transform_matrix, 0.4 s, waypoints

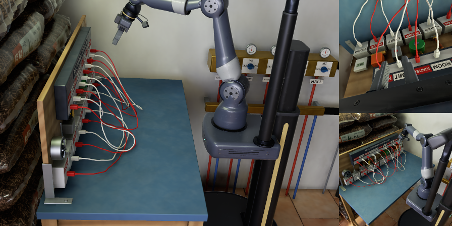R 584 -196 321, 44 0 -90, 0 100 0, 28. Base. Camera 448 1558 900, -7 -88 -47, -100 4 6
matrix: -0.898 0.000 0.440 0.584 0.000 1.000 0.000 -0.196 -0.440 0.000 -0.898 0.321; gripper: 0.028
base: 0.000 0.000 0.000

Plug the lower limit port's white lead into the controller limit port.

matrix: -0.925 -0.001 0.380 0.518 -0.003 1.000 -0.004 -0.191 -0.380 -0.005 -0.925 0.334
